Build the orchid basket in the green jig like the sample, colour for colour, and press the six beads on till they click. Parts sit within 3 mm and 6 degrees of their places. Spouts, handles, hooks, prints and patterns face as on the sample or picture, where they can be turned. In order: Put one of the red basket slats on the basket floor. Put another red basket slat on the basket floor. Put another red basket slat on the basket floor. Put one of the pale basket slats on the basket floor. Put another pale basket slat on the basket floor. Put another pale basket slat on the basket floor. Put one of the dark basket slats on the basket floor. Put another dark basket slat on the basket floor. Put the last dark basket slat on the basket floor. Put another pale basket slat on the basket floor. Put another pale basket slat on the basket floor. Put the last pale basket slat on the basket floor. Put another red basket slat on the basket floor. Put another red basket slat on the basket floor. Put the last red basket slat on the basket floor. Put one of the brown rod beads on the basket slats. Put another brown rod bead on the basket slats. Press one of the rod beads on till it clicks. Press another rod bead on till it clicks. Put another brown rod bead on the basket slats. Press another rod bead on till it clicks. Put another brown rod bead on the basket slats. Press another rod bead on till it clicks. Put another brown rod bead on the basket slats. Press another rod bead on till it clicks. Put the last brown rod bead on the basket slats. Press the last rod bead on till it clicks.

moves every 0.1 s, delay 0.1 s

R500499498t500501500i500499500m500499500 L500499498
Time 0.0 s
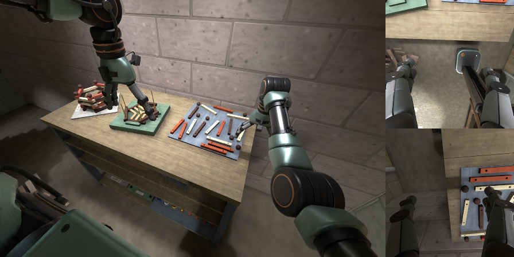C542 R566616363500600500409500542126t500425646i512574647m488574647e558577286 L455563341500600500590500457126t500575645i512426647m488426647e409487278 E525542

R503500497500501500500t500509500i500491500m500491500
R508501495501503500500t500512500i500488500m500488500
R517504492502507499500t500511500i500489500m500489500
R526506489503511499500t500508499i500490499m500490499
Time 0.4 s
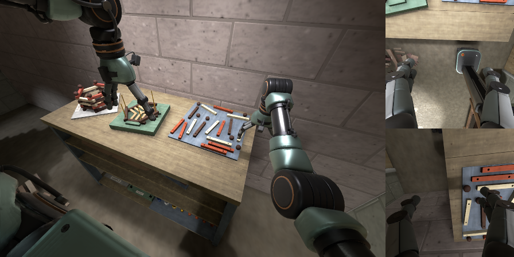C542 R570617361501600501412500547109t500436646i512562647m488562647e559581284 L455563341500600500590500457126t500575645i512426647m488426647e408487278 E525542

R535509486503516499500t500507500i500489500m500489500
R545512482504521499500t500506500i500489500m500489500
R552513477505524499500t500506500i500488500m500488500
R556514473506526499500t500507500i500489500m500489500
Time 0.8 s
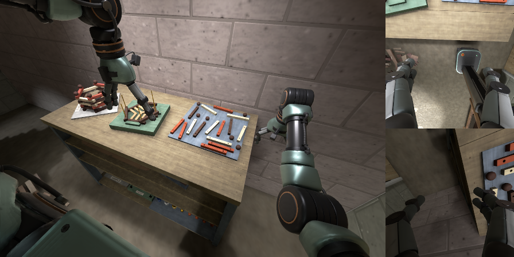C542 R586621355503600506427498568092t500443646i512552647m488552647e564589281 L455563341500600500590500457126t500575645i512426647m488426647e408487278 E525542

R557513471505526500500t500507500i500489500m500489500
R557511469505526501500t500508500i500488500m500488500
R555509467505526501500t500509500i500488500m500488500
R555507463505527501500t500509500i500488500m500488500
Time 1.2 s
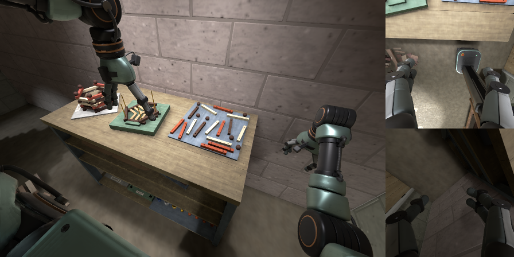C542 R613628341506599513464490593067t500453646i512536647m488536647e580603268 L455563341500600500590500457126t500575645i512426647m488426647e408488278 E525542

R553505461504527502500t500509500i500488500m500488500
R551503459503526503500t500509500i500488500m500488500
R548502457503525503500t500512500i500489500m500489500
R547501455503526503500t500512500i500494500m500494500 L500499499
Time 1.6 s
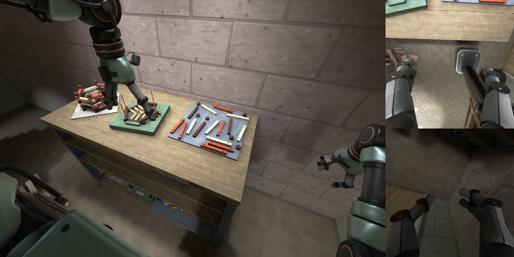C542 R633629326508598515498485599045t500462646i512525647m488525647e593607257 L455563341500600500590500457126t500575645i512426647m488426647e408488279 E525542

R547499453502526503500t500512500i500496500m500496500
R545498453501525504500t500512500
R543498453501525504500t500507498i500493498m500493498
R543499452501525503500t500504500i500499500m500499500
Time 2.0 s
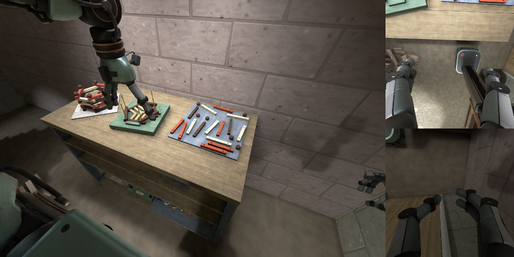C542 R656629304509599514541483589024t500478646i512518647m488518647e613605234 L455563341500600500590500457126t500575645i512426647m488426647e408488279 E525542

R544498450501525503500t500506498i500496499m500496499
R542497451501524503500t500502501i500502501m500502501
R539496452501523503500
R533496455500519503500t500499501
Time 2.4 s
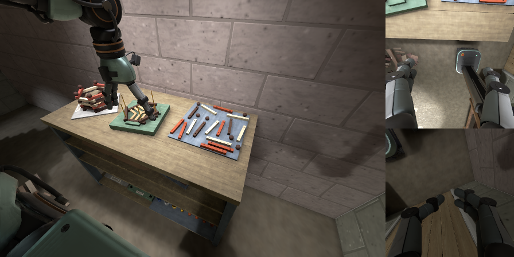C542 R673629285509599513569484571018t500481645i512517646m488517646e622599220 L455563341500600500590500457126t500575645i512426647m488426647e408488279 E525542

R527496461499514502500
R519496470499510501500i500501500m500501500
R512496479499506500500
R505497487499503500500
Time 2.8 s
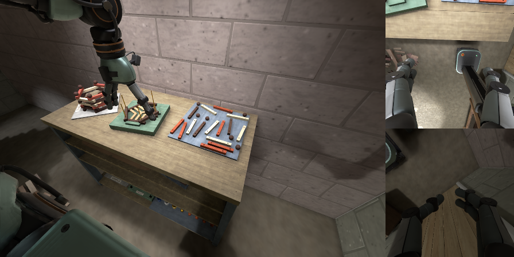C542 R684627270509599510582487556021t500480646i512518647m488518647e627591208 L455563341500600500590500457126t500575645i512426647m488426647e408487279 E525542

R502498493
hold
hold
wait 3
R498497499
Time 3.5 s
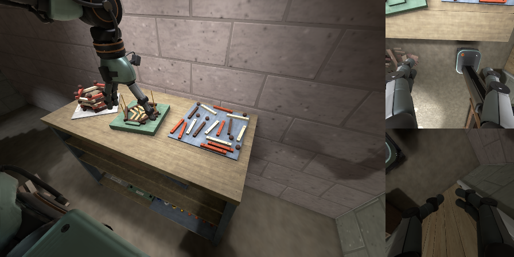C542 R685627267509599509583488554021t500480646i512519647m488519647e628590205 L455563341500600500590500457126t500575645i512426647m488426647e408487279 E525542

hold
R498498499
hold
R499499499
B500501501
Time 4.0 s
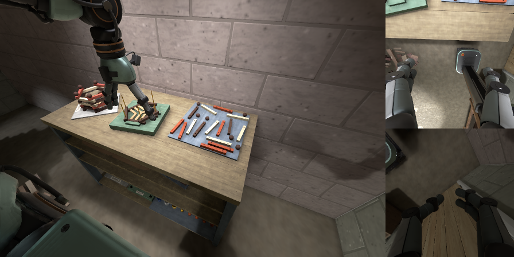C542 R685627267509599509583488554021t500480646i512519647m488519647e628590205 L455563341500600500590500457126t500575645i512426647m488426647e408487279 E525542

B502504509
B506509522
B510515536
B512522548
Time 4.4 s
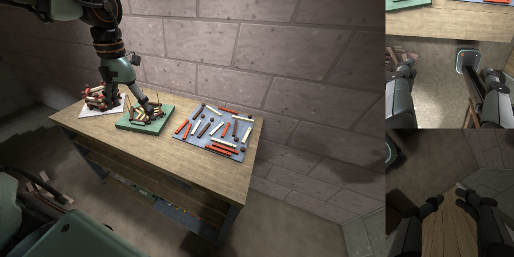C542 R685627268508599510583488554021t500480646i512519647m488519647e628590203 L455562342499600500590501457126t500575645i512426647m488426647e409488281 E525542

B514526558
B516529565
R498497498500501500500 B517531571
B517532572
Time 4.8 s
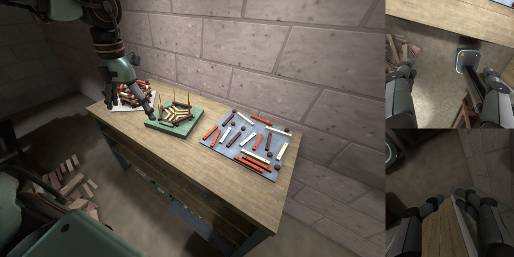C542 R685627267508599509583488554021t500480646i512519647m488519647e628590205 L455563341500600500590500457126t500575645i512426647m488426647e408488279 E525542

B516530569
B516529566
R499499498 B514526558
B511520545
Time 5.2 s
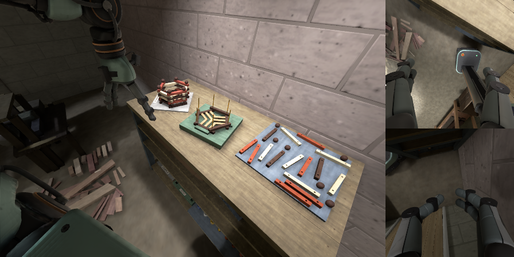C542 R685627267508599509583488554021t500480646i512519647m488519647e628590204 L455563341500600500590500457126t500575645i512426647m488426647e408488278 E525542

B508514534
B505508522
B503503509
B504502510
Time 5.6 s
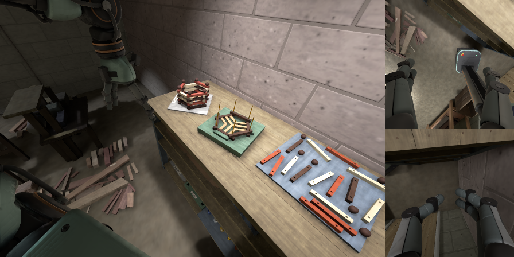C542 R685626266509599509583488554021t500480646i512519647m488519647e629589203 L455563341500600500590500457126t500575645i512426647m488426647e409488278 E525542

B510505522
B516509537
B522513549
B526516559
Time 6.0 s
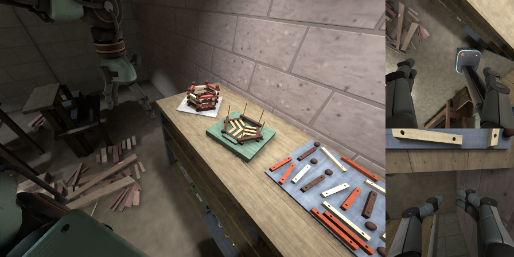C542 R685627268508599509583488554021t500480646i512519647m488519647e627590206 L455563342500600500590500457126t500575645i512426647m488426647e407488281 E525542

B529517565
B531518571
B531519572
B530519571
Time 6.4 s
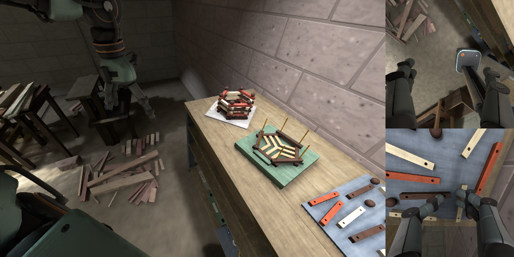C542 R685627267508599509583488554021t500480646i512519647m488519647e628590205 L455563341500600500590500457126t500575645i512426647m488426647e408487279 E525542

B527516564
B524514557
B519512546
B514509534
